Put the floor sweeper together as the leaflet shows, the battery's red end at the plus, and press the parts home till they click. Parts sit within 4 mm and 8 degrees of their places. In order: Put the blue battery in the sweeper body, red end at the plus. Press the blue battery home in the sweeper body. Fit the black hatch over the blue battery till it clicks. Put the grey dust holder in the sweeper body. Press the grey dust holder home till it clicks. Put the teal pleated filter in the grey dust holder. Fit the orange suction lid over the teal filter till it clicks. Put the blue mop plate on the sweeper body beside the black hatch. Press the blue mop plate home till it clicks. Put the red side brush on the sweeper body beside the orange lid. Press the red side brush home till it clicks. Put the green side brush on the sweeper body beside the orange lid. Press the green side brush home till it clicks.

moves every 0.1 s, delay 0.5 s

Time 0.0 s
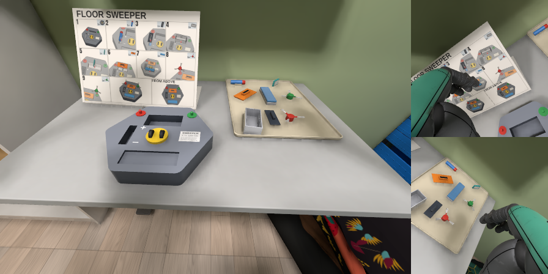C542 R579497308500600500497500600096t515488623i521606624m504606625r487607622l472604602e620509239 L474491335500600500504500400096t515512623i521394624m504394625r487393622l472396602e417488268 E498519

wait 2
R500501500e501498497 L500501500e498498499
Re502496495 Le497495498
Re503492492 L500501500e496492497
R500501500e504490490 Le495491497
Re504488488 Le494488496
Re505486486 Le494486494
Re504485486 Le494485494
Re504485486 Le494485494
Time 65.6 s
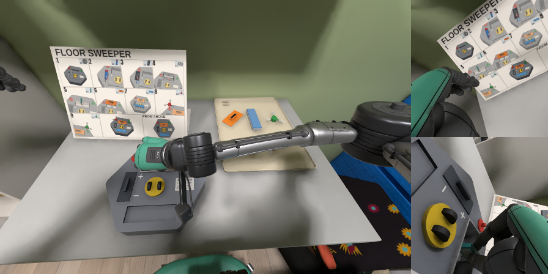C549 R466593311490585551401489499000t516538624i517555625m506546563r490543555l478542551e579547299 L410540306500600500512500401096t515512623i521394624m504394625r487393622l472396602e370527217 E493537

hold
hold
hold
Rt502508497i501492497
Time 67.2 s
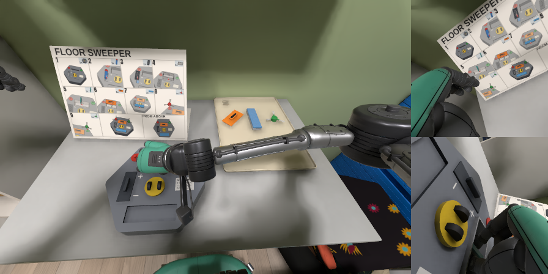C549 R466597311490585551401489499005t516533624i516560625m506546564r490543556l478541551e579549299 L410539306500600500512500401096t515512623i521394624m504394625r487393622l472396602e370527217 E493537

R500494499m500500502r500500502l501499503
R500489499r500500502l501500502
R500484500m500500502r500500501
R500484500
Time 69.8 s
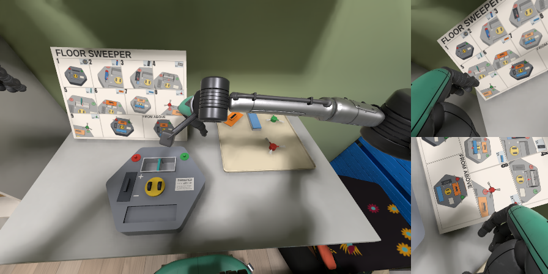C549 R494582339520595523442493581036t515511624i515582625m506544574r490540566l479539560e585541298 L410540306500600500512500401096t515512623i521394624m504394625r487393622l472396602e370528217 E493537

R528500526499533508500e496503502
R528499526500533508500e495503502
R529500527502533507500e494503502
R530502528503532507500e494503501
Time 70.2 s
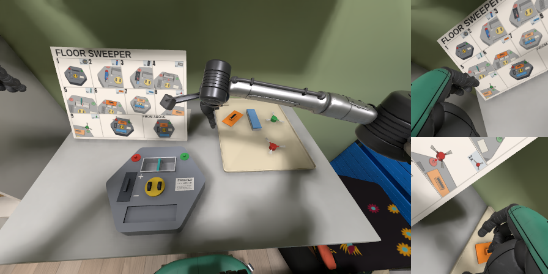C549 R507582350518598507491494599036t515511624i515582625m506544574r490540566l479539560e584542298 L410540306500600500512500401096t515512623i521394624m504394625r487393622l472396602e370528217 E493537

R533512530503527506500e497505500
R534521531502521504500
R525530522501512502500
R511529511501505501500
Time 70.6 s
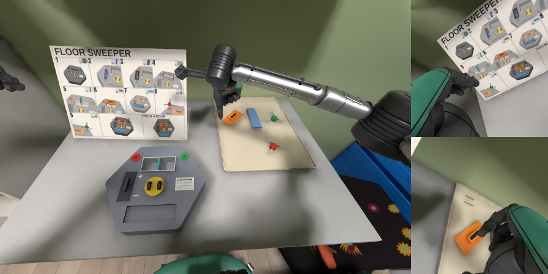C549 R517582359509600500532497595036t515511624i515582625m506544574r490540566l479539560e583542299 L410539306500600500512500401096t515512623i521394624m504394625r487393622l472396602e370527217 E493537

R503520502
hold
hold
hold
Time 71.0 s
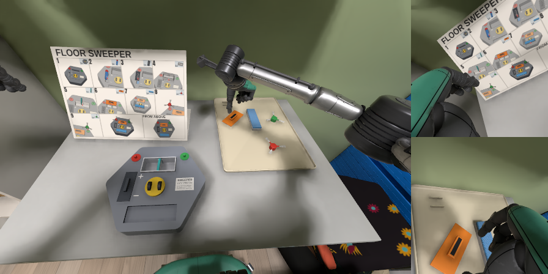C549 R530588372502600501563498577036t515511624i515582625m506544574r490540566l479539560e581545299 L410540306500600500512500401096t515512623i521394624m504394625r487393622l472396602e370528217 E493537

R499506504
R498512508501499500500
R498518509
R499518506
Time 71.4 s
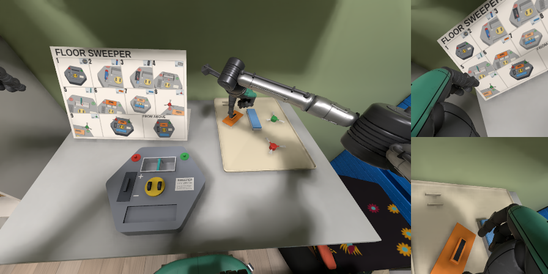C549 R531595373502600502565498576036t515511624i515582625m506544574r490540566l479539560e581548298 L410540306500600500512500401096t515512623i521394624m504394625r487393622l472396602e370528217 E493537

R499517503
R500513501
R501507500
hold
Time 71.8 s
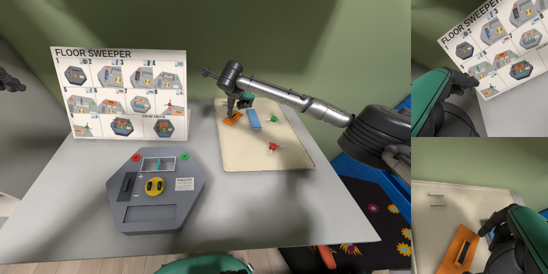C549 R531599376502600502564497577036t515511624i515582625m506544574r490540566l479539560e579550298 L410540306500600500512500401096t515512623i521394624m504394625r487393622l472396602e370528217 E493537

hold
Rt499500500
hold
R500501500
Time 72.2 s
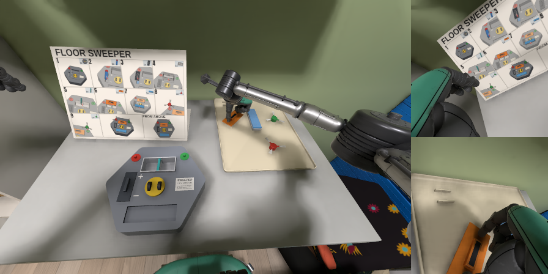C549 R530604377501600503564497577037t515511624i515582625m506544574r490540566l479539560e578552298 L410540306500600500512500401096t515512623i521394624m504394625r487393622l472396602e370528217 E493537

R500500500
hold
R500500499
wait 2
Rt500503500i500497500
Rt500505500i500495500
hold
Rt500505500i500495500
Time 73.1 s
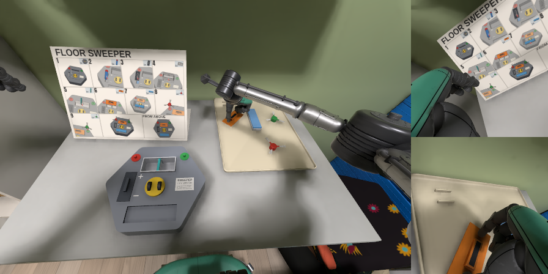C549 R530604376501600502564497577036t515511624i515582625m506544574r490540566l479539560e578552298 L410540306500600500512500401096t515512623i521394624m504394625r487393622l472396602e370528217 E493537

Rt500504500i500495500
Rt500504500i500498500
Rt500504500i500501500
R500500500t500504500
Rt500504500
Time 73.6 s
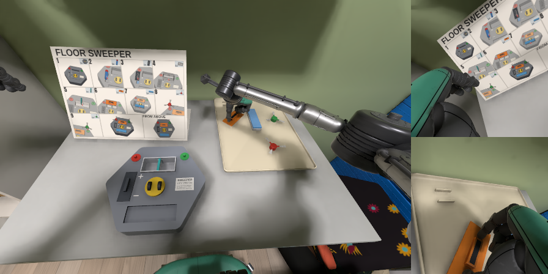C549 R530604376501600502564497577031t515515624i515578625m506544574r490540566l479539560e578552298 L410540306500600500512500401096t515512623i521394624m504394625r487393622l472396602e370528217 E493537

Rt500504500
Rt500505500
Rt500503499i500495499r500500499l500500499
Rt500506499i501490499m500500498r500500497l500500498
Rt500509498i501486498m500500497l500500497
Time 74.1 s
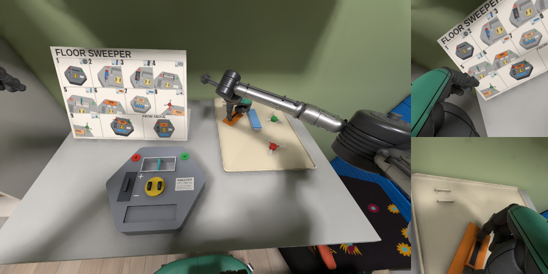C549 R530604376501600502564497577026t515519624i515577626m506544574r490540566l479539560e578552298 L410540306500600500512500401096t515512623i521394624m504394625r487393622l472396602e370528217 E493537

R500498500t500510498i501488498m500500497r500500497l501500497
R500488500t501512498i501488498m500500497r500500497e503492501
R499475499500498500500m500500497r500500497l501501497
R495459494500492500500m500500497r500500497
R489452488500485500500
R482458481500477500500m500500497r500500497l500500498
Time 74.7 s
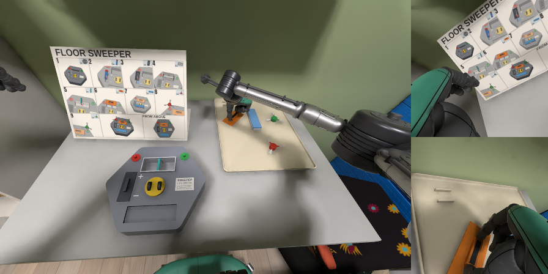C549 R530604376501600503564497577023t515521624i515575625m507544572r490540564l479539558e578552298 L410540306500600500512500401096t515512623i521394624m504394625r487393622l472396602e370528217 E493537

R476472476500471500500e519489494
R473486473499468500500e519493492
R473494472499467500500m500500497r499501498l500501499
R473498472499467500500
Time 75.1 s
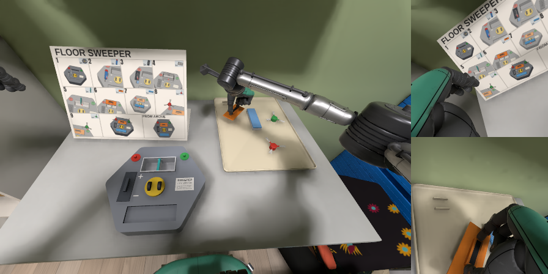C549 R529592375501600503558497581023t515521624i515575625m507544568r490540560l479540554e580548298 L410540306500600500512500401096t515512623i521394624m504394625r487393622l472396602e370527217 E493537

R473500472499467500500
R472500472500467500500m500501499r500502499l500501499
R472501472500467501500
R472501472499467501500e506499496
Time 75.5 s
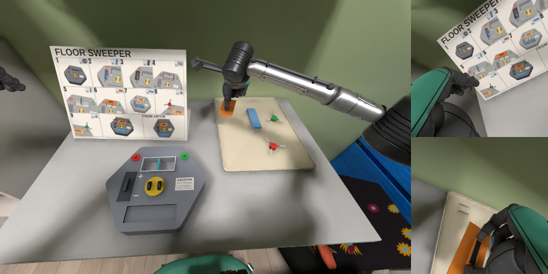C549 R519582365501600503522497598023t515521624i515575625m507544566r491540558l479540553e587543296 L410539306500600500512500401096t515512623i521394624m504394625r487393622l472396602e370528217 E493537

R473500472499467500500e503496499
R473499473500467500500
R473500472500467500500
R472500472499468501500
